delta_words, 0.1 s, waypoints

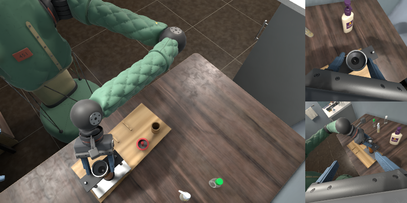R -395 515 115, 75 57 33, 29 17 -94, 110. L -173 692 108, 7 81 -59, -99 0 -12, 67. Camera 1614, 0 89 46, 100 0 0

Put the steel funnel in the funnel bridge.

R right 0 tipaway 0 L up 2
